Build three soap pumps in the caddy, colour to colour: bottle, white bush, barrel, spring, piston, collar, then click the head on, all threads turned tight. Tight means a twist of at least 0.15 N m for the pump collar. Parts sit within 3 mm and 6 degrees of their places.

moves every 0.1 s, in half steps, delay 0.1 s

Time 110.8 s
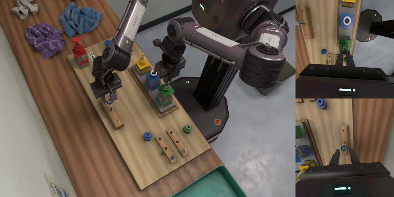C562 R466748383501600498413500450032e503661450 L526734397500600500586500550009e576638349

hold
R502498508
R503498510
R503498510
hold
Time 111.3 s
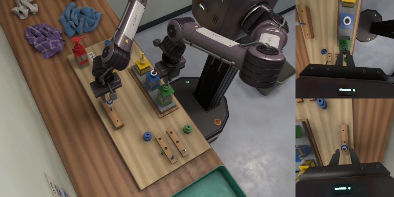C562 R466748383501600498413500450032e503660450 L526734397500600500587500550009e576638349

hold
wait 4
R502506506503498501500 L503502501
R502512506 L504506501
R506518505503498501500 L504512501
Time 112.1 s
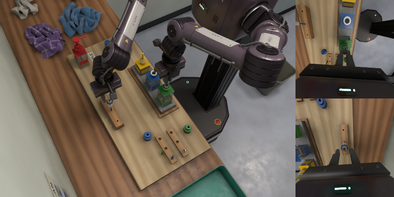C562 R466749383500600499413500450032e503661450 L526734397500600500586500550009e576638349

R502520506 L503514503
R504518505 L501512504
R502512506 L499512504
R502506506 L499514504
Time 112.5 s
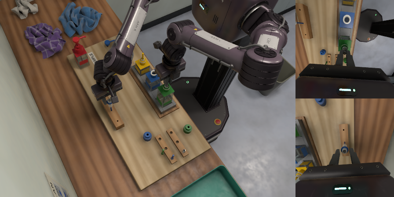C562 R466753383500600500414500449032e505664448 L527738397500600500586500550009e575640349

R502504506 L501516504
L501514502
L501510502
hold
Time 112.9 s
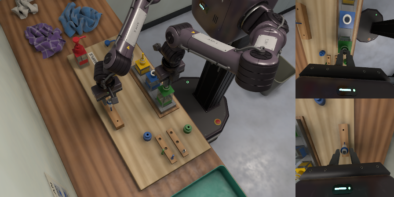C562 R466754383500600500414500449032e505665448 L526741397500600500587500550009e574641349

L503502503
hold
hold
R502500508500500500477 L501498502500500500510
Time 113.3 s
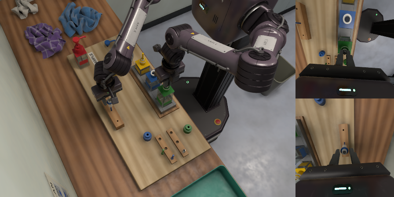C562 R466754383500600500414500449032e505665448 L527742397500600500587500550009e574642348

hold
hold
R504498505
L501498504
hold
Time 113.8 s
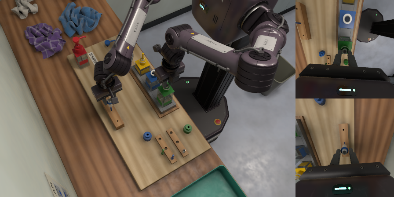C562 R466754383500600500414500449021e505665448 L527742397500600500587500550019e574642348

hold
hold
R502496506 L501496502
R502484506498502501504 L501484502
R504466507 L502470499500498500504
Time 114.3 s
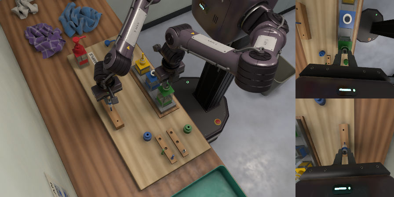C562 R466754383500600500414500449016e505665448 L527741397500600500587500550019e574642348

R504444507500500500500 L503458489500494500500
R505428509 L504454474500490500500
R517432515 L507470456498484501500
R532444528 L508494445500480500500
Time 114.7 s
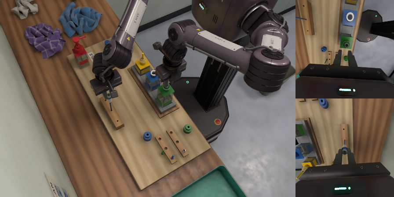C562 R467741384500600500414500450016e504658450 L527733392500600500583500555023e579639347

R551450543 L509524441500478500500e530516482
R566448555 L508548439500476500500
R576444560e473442567 L509564434498474501500
R580444561e490436562 L511574429498474501500
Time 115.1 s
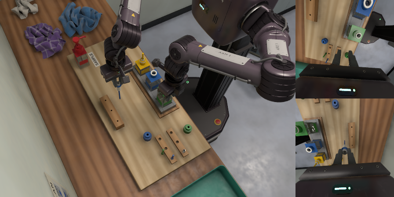C562 R478730393499600500414499450016e496645463 L529740378500600501572500569023e587642342

R582446560e497442558 L512576425500474500500
R582446560e502446554 L509576424500472500500e517552480
R579446559e510448551 L509576424498472501500e515558483
R577450559e509460548 L510576426498472501500e516560484
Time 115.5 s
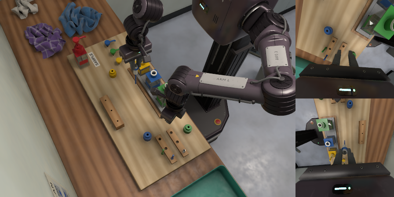C562 R498716406499600499414499450016e495628480 L531759359500600501554499584023e593656337

R569462554e508470539 L509566434498476501500e513554489
R558476545e512470530 L506554446498480501500
R549502537501502497500e506484519 L505538463500486500500
R539524532 L503524476500490500500
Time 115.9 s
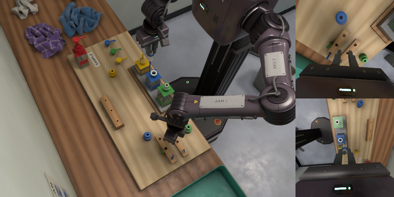C562 R511712416499600500413499450016e497622488 L532772346500600500541499591023e595664335

R526532523 L503514489498494501500
R512526513500500500500 L501506496
R504516507
R503508503
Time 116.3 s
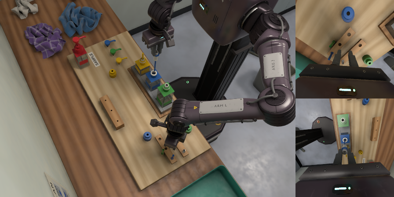C562 R514717419500600500413500450016e495624488 L533774344500600500538500592023e595665335

hold
R501500502
hold
R501500504
L501498502
hold
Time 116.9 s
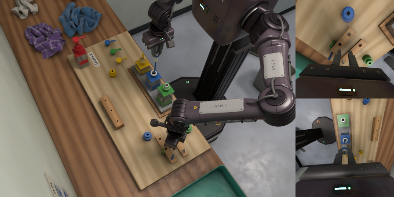C562 R515718419500600500413500450016e495625488 L533774344500600500538500592023e595665335

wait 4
R500498500
hold
hold
hold
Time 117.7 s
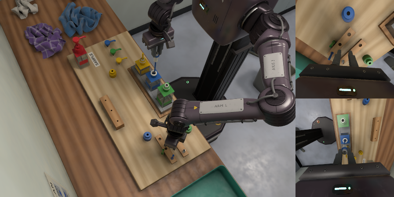C562 R514718418500600500413500450016e495625488 L533774344500600500538500592023e595665335

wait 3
R497502505 L514498498
R494506506 L531498490500498500500e532510494
R495510506 L550502480e556520493
R501514502 L563508474e563518495
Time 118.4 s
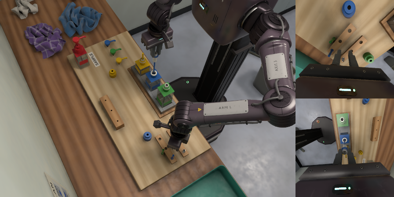C562 R513719419500600500413500450016e495625488 L537774342500600500538500593023e599666335

R503522501e498508492 L552516479e547516498
R501534502e489512485 L532520488e523518499
R499556504e483526480 L513522496500500500500
R497572505e483536474 L503516501
